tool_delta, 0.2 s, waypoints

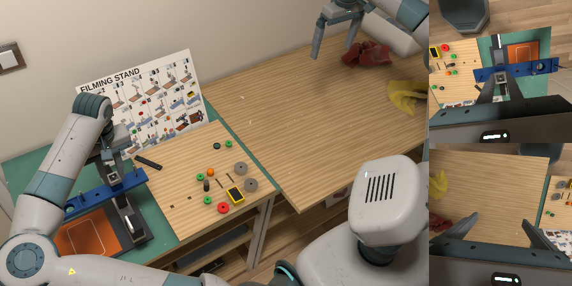R 400 775 1062, 0 100 0, -90 0 -44, 128. L -256 872 608, 0 100 0, -85 0 -52, 31. Camera 1123, 1 76 64, 100 -2 0

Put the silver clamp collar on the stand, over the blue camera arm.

R500500500500500500500 L501499510500500500490
